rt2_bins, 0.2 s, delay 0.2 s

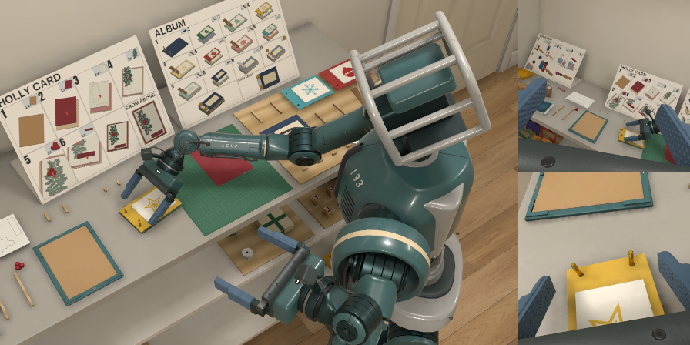R 656 -35 860, 43 67 -60, 85 -53 1, 104. L 272 359 1326, 93 -35 -7, -35 -94 1, 110. Base. Camera 100 991 2287, 15 -64 -75, -97 -24 1

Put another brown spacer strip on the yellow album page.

0 105 101 129 128 129 124 14 128 128 128 128 128 128 0 128 128 128
